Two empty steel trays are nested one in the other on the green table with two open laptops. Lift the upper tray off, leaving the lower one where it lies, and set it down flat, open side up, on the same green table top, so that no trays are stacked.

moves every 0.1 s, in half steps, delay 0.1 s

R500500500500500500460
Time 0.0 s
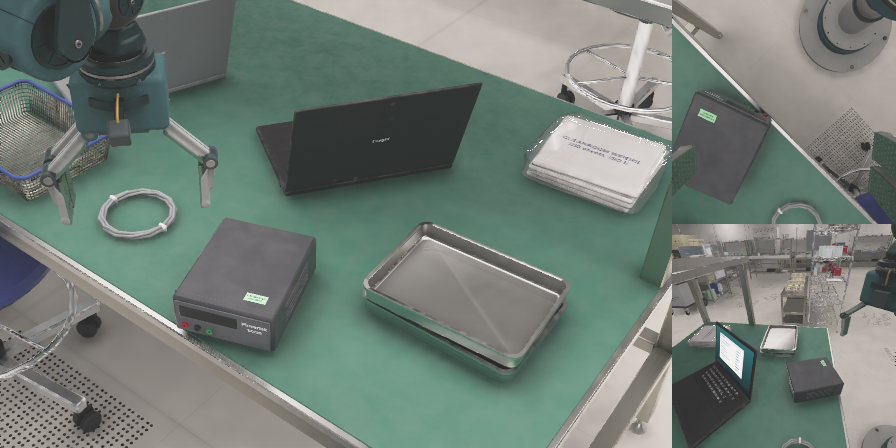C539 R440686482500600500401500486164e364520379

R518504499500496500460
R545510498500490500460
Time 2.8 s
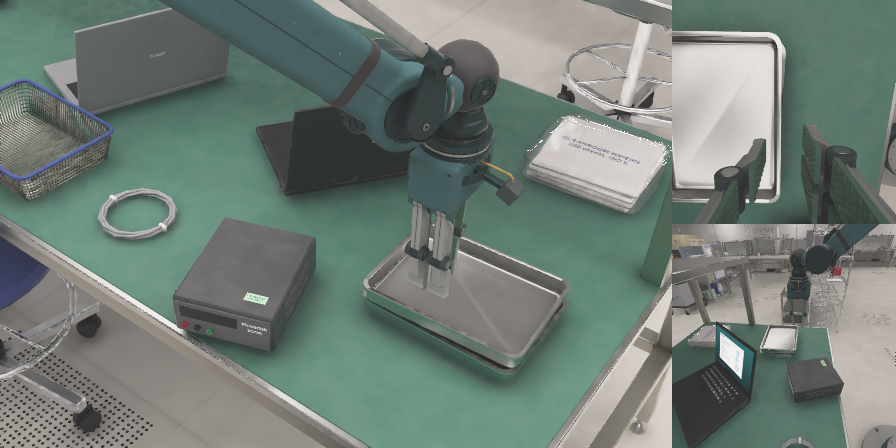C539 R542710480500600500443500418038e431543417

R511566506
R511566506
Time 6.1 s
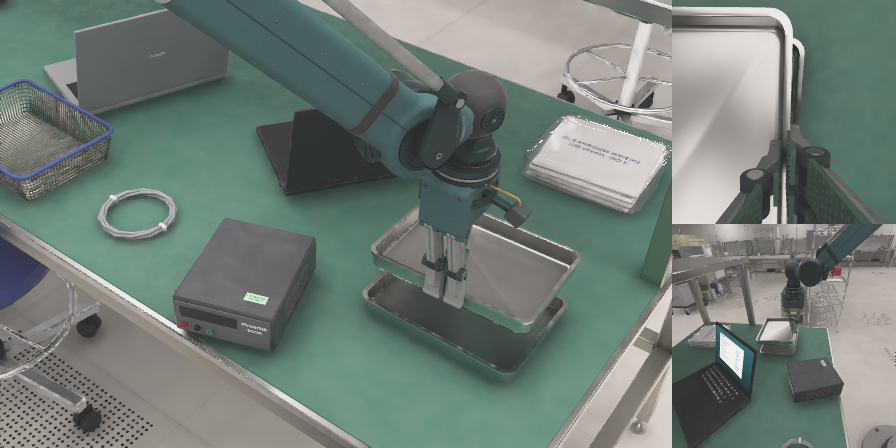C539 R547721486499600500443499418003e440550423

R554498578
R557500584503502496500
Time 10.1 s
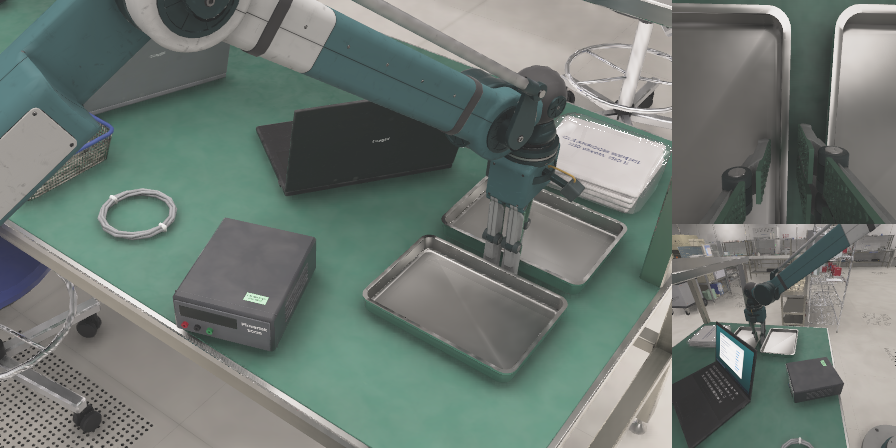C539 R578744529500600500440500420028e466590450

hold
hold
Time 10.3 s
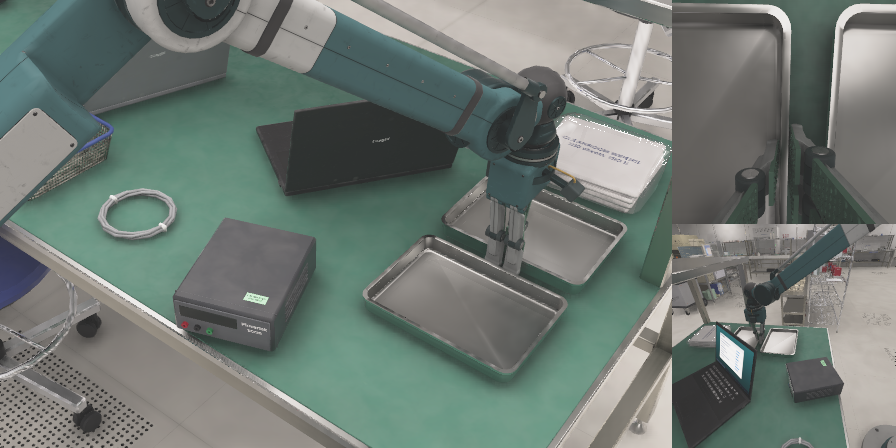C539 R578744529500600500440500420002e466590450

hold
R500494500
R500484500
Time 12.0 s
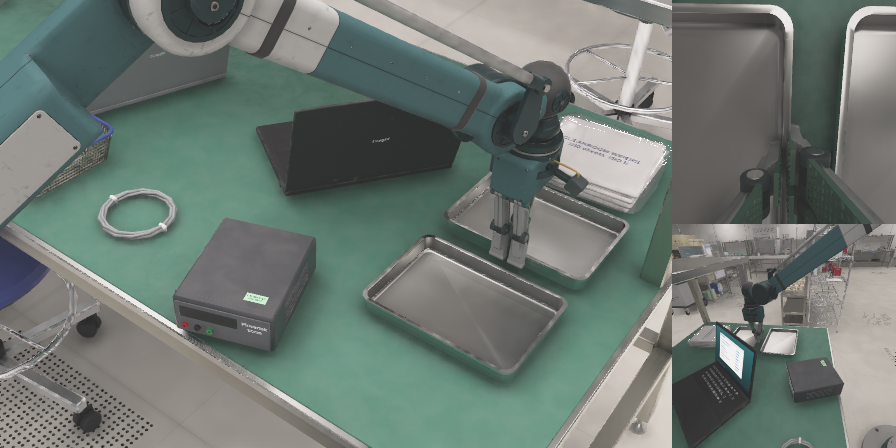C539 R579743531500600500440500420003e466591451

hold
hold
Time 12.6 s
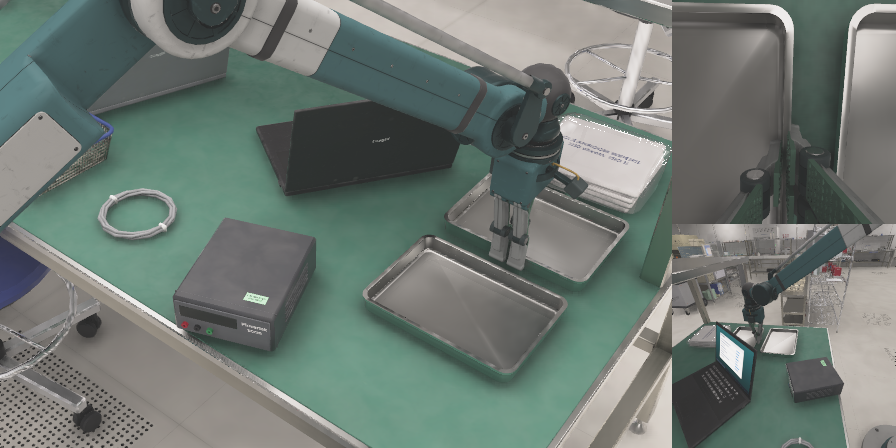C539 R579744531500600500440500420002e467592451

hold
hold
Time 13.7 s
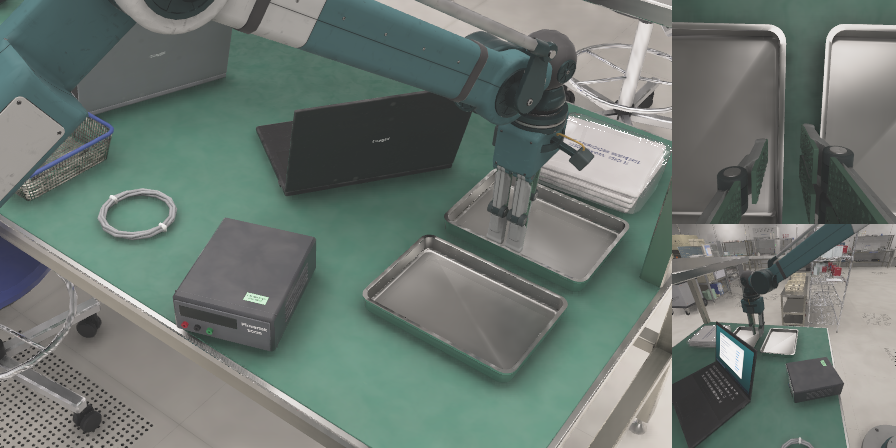C539 R578728529500600500440500420034e462583447

R481428474500500500540
R485450481500500500540
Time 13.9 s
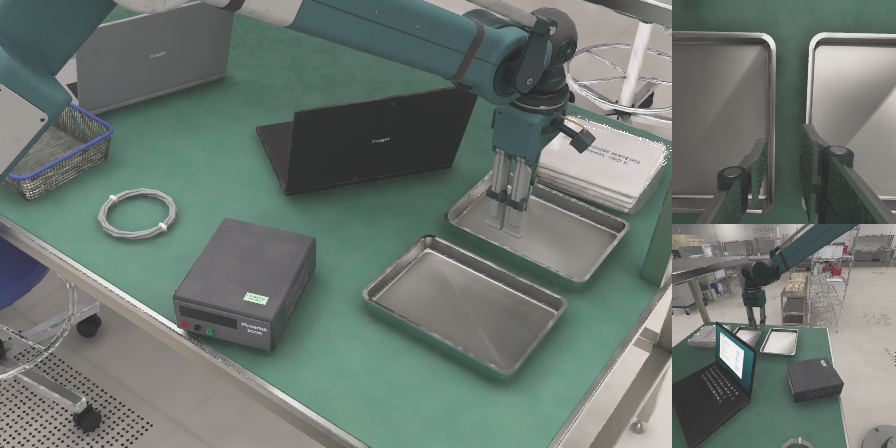C539 R576719526500600500440500420034e458576444

R492478490500500500540
R498496500500500502540
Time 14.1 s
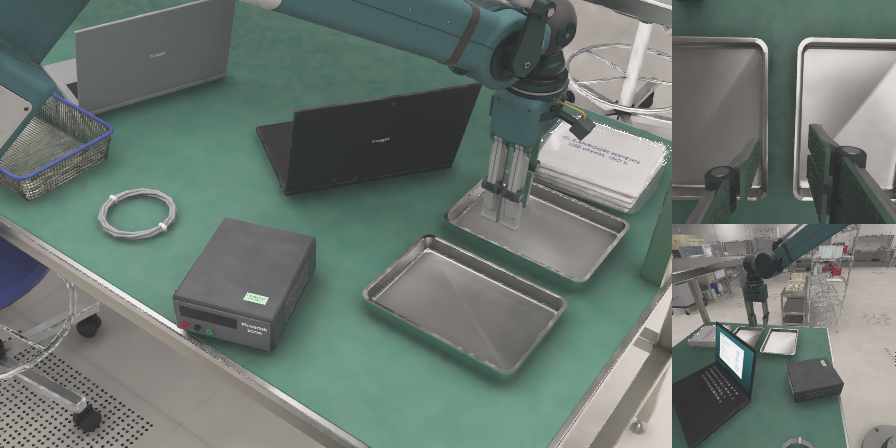C539 R574712524500600500440500420061e455571441

R500502502500500502540
R500500500498500500540
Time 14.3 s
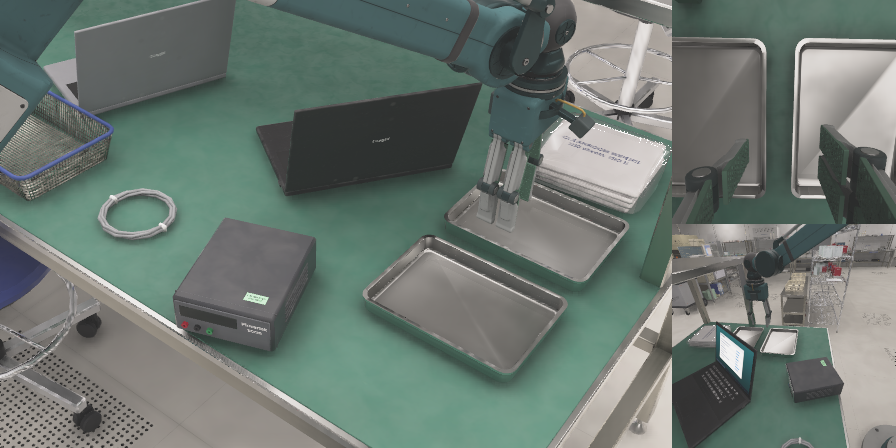C539 R574712524500600500440500420075e455571441

R500500500498500500540
R500500500500500500540
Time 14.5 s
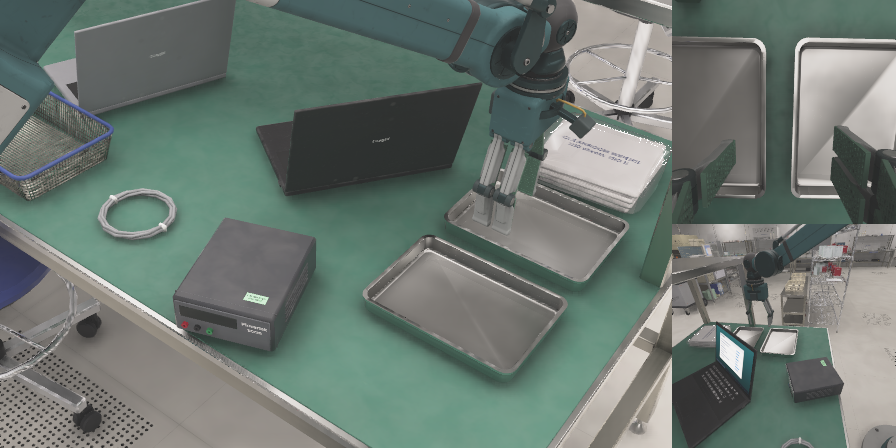C539 R574712524500600500440500420111e455571441

R500500500500500500535
R500500500
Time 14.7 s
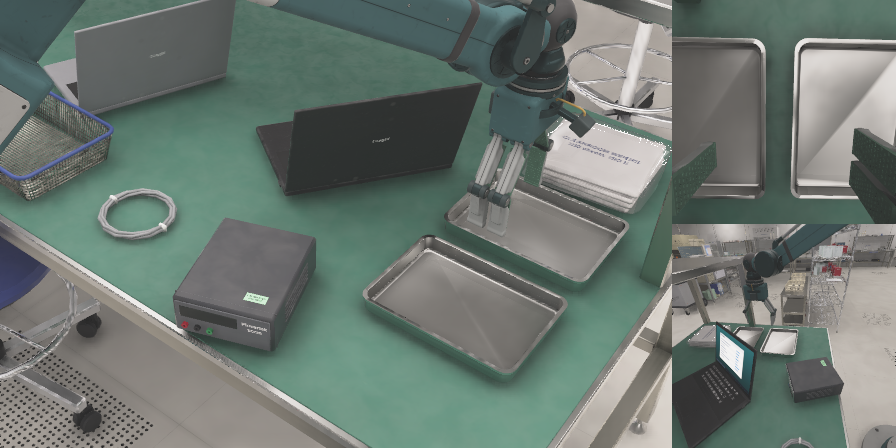C539 R574712524500600500440500420144e455571441

hold
hold
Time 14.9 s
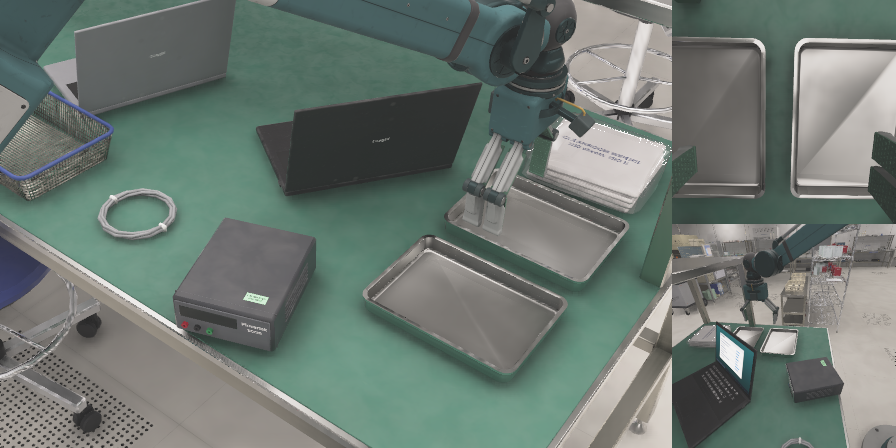C539 R574712524500600499440499420164e455571441

hold
hold
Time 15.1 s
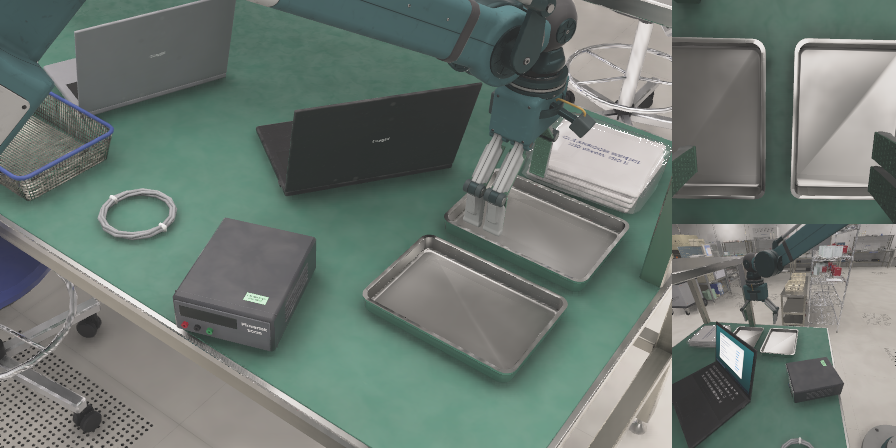C539 R574712524500600499440499420164e455571441

hold
hold
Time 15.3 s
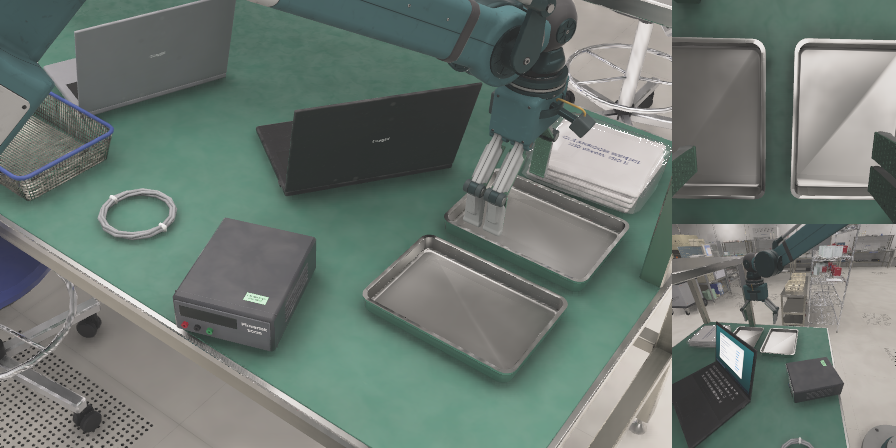C539 R574712524500600499440499420164e455571441

hold
hold
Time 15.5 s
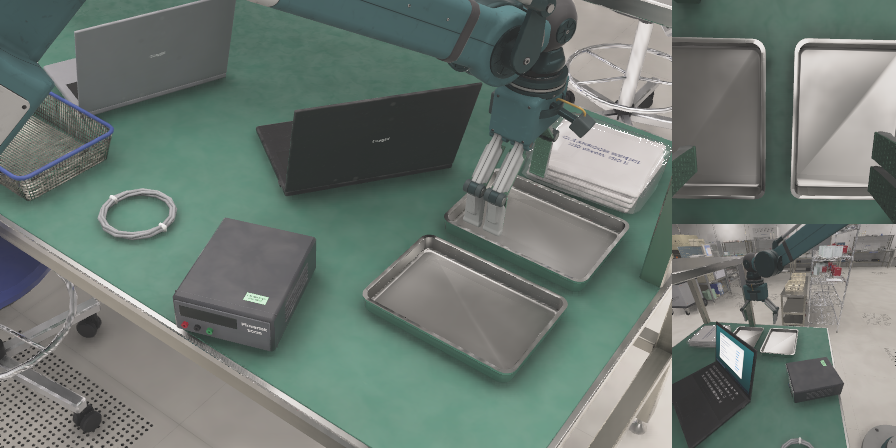C539 R574712524500600499440499420164e455571441

hold
hold
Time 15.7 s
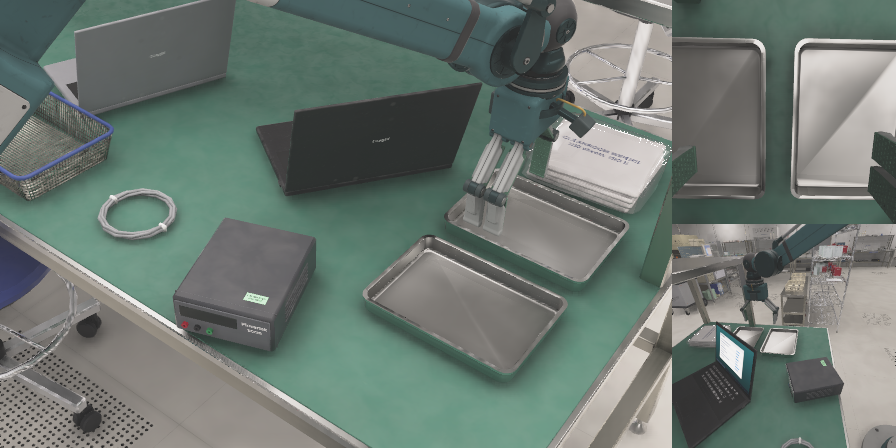C539 R574712524500600499440499420164e455571441

done
